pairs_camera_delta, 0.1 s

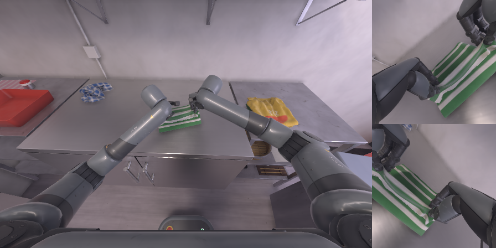R 46 -82 699, 1 68 73, -39 -67 63, 0, tips 16 37 123, 24 53 126, 6 54 125, -13 49 122. L -119 -48 671, -1 67 74, 12 74 -67, 0, tips 16 -34 124, 24 -50 125, 6 -51 125, -13 -47 121. Base. Head 0 49. Camera 554, 0 -66 -75

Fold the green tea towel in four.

R: position x=+1 y=+0 z=+1 rotation rx=+0.0 ry=+0.1 rz=-0.1 grip=-1 thumb thumb_x=+5 thumb_y=+35 thumb_z=-17 index index_x=-2 index_y=-22 index_z=-11 middle middle_x=+0 middle_y=-11 middle_z=-5 ring ring_x=+0 ring_y=-1 ring_z=+0 | L: position x=-1 y=+0 z=+0 rotation rx=+0.0 ry=+0.0 rz=+0.1 thumb thumb_x=+5 thumb_y=-38 thumb_z=-18 index index_x=-2 index_y=+22 index_z=-11 middle middle_x=+0 middle_y=+12 middle_z=-6 ring ring_x=+0 ring_y=-1 ring_z=+0 | base forward=+0 left=+0 turn_left=+0.0 | head pan=-0.1 tilt=+0.0
